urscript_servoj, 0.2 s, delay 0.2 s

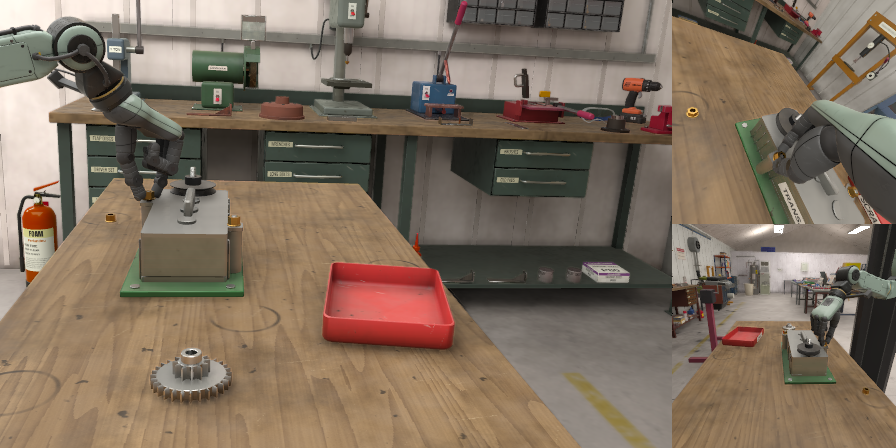R joints 48 -8 112 8 -68 -12, 406 -294 104, 0 0 -100, 81 -59 0, 2, tips 19 42 149, 21 72 150, 8 53 77, -13 51 67. Torso joints 833. Base. Camera -639 -775 364, 95 15 -26, 17 -98 6
servoj([0.8327, -0.1411, 1.9520, 0.1314, -1.1784, -0.2114])
rq_move(251)
set_thumb([0.019, 0.042, 0.149])
set_index([0.021, 0.072, 0.150])
set_middle([0.008, 0.053, 0.077])
set_ring([-0.013, 0.051, 0.067])
set_torso([0.833])
set_base([0.000, 0.000, 0.0000])

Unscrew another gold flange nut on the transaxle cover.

servoj([0.9720, -0.0512, 1.8613, 0.4688, -1.3586, -0.8153])
rq_move(255)
set_thumb([0.021, 0.054, 0.145])
set_index([0.023, 0.060, 0.147])
set_ring([-0.014, 0.051, 0.067])
